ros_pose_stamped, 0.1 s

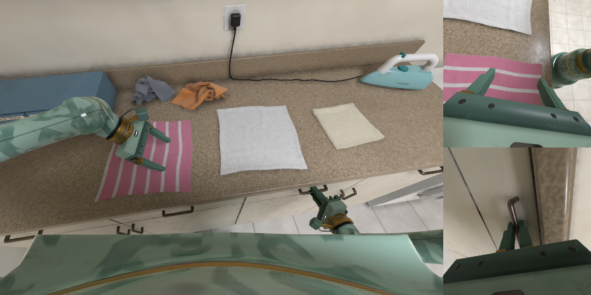R 314 -342 818, 90 15 -41, 41 6 91, 11. L 373 177 997, 0 -57 -82, -100 1 -1, 89. Base. Head 0 58. Camera 104 0 1462, 53 0 -85, 0 -100 0
right_pose: {position: {x: 0.3145, y: -0.3420, z: 0.8185}, orientation: {x: 0.544, y: 0.641, z: 0.415, w: 0.348}}
right_gripper: {position: 0.0107}
left_pose: {position: {x: 0.3729, y: 0.1769, z: 0.9972}, orientation: {x: 0.671, y: -0.679, z: 0.213, w: 0.209}}
left_gripper: {position: 0.0893}
base: {forward: 0.0000, left: 0.0000, turn_left: 0.000}
head: {pan: -0.001, tilt: 1.013}

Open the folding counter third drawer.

right_pose: {position: {x: 0.3098, y: -0.3425, z: 0.8172}, orientation: {x: 0.546, y: 0.642, z: 0.413, w: 0.346}}
right_gripper: {position: 0.0000}
left_pose: {position: {x: 0.3731, y: 0.1768, z: 0.9972}, orientation: {x: 0.671, y: -0.679, z: 0.213, w: 0.209}}
base: {forward: 0.0000, left: 0.0001, turn_left: 0.000}
